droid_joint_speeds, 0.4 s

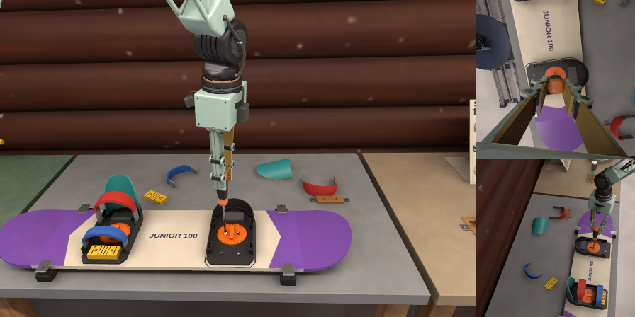R joints 27 26 115 5 39 -105, 618 -285 242, 2 5 -100, 96 -29 1, 32. Torso joints 145. Camera -93 -367 717, 86 5 -51, 4 -100 -3

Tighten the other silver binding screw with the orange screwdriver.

[-0.02, -0.03, 0.06, -0.05, -0.11, 1.53, 0.90, 0.000]
